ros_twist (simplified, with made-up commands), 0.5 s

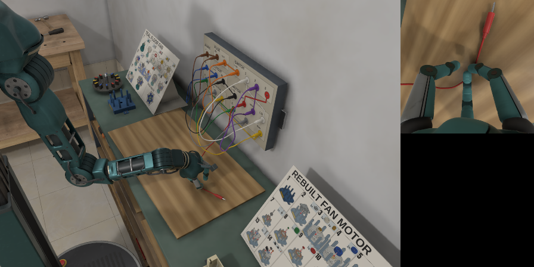R 515 -141 877, 35 0 -94, -92 -18 -34, 13, tips 0 -25 153, 9 5 152, -8 5 152. Base. Camera 121 -834 1766, 38 67 -63, 88 -48 2

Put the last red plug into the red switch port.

twist: {linear: {x: 0.027, y: -0.040, z: 0.056}, angular: {x: 0.00, y: 0.00, z: 0.00}}
gripper: {position: 0.014}
thumb: {thumb_x: 0.000, thumb_y: 0.000, thumb_z: 0.000}
index: {index_x: 0.000, index_y: 0.000, index_z: 0.000}
middle: {middle_x: 0.000, middle_y: 0.000, middle_z: 0.000}
cmd_vel: {linear: {x: 0.000, y: 0.000}, angular: {z: 0.000}}
